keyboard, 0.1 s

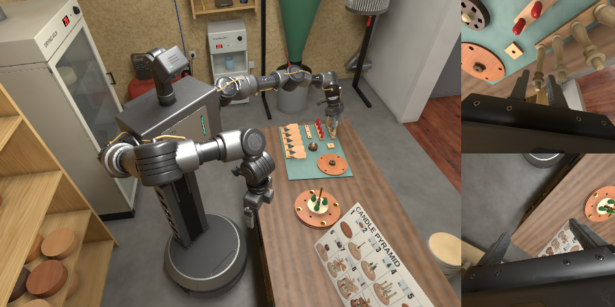R 28 798 531, 0 100 0, 48 0 87, 110. L 522 1093 1282, 23 94 -26, 75 0 66, 33. Base. Camera 1219, -6 71 71, 100 8 0

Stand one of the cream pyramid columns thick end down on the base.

L> x33
